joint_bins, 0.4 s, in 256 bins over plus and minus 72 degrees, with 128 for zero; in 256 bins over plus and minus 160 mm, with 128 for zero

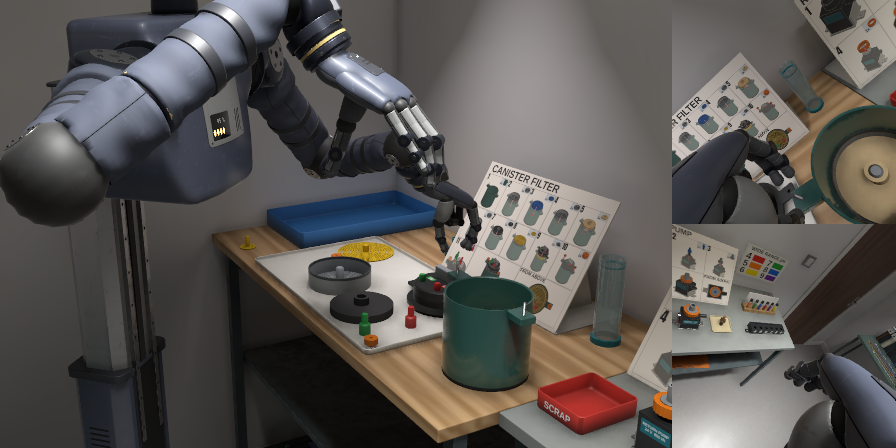R joints 75 68 -43 129 -105 99 -127, 447 -278 1362, 0 0 -100, 100 0 0, 96, tips 15 -12 123, 21 106 124, 4 106 125, -13 107 122, -28 104 102. L joints 9 46 -26 127 10 -100 76, 440 311 1076, 1 0 -100, -76 -65 0, 32, tips 15 -24 124, 24 -71 126, 6 -71 125, -10 -40 66, -22 -39 60. Torso joints 924. Base. Camera 667 -1116 1578, -29 91 -31, 95 31 -1

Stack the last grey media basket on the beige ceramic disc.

128 128 128 128 128 128 128 255 128 128 128 128 128 128 128 128 128 128 128 128 128 128 128 103 137 147 139 129 119 151 87 128 128 128 128 128 128 128 128 128 128 128 128 128 128 128 128 128 128 128
